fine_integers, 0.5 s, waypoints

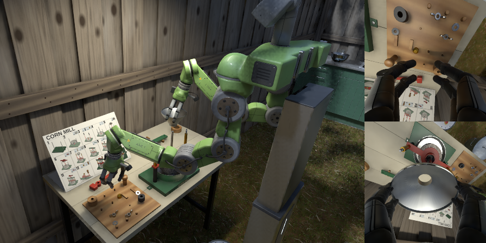R 474 27 372, 24 12 -96, -50 87 -1, 118, tips 18 -70 147, 18 65 147, -18 67 147, -18 -69 147. L 501 395 133, 13 3 -99, -26 97 -1, 36, tips 18 26 146, 18 -26 146, -18 -26 147, -18 26 146. Base. Camera -294 911 932, 56 -69 -46, -75 -65 7
47386,2689,37246,-7407,27800,864,11814,1829,-6951,14672,1842,6462,14688,-1842,6655,14671,-1842,-6891,14652,50050,39481,13260,-3941,29785,194,3615,1829,2571,14649,1842,-2644,14610,-1842,-2619,14674,-1842,2552,14634,0,0,0

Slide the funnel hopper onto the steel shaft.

46004,4669,31060,-7429,27842,921,10317,1772,-4214,15164,2042,2242,14796,-1642,2035,14778,-1642,-1513,14647,50240,39474,13155,-3939,29797,194,3614,1829,2568,14653,1842,-2565,14584,-1842,-2626,14669,-1842,2560,14628,5,1,-1
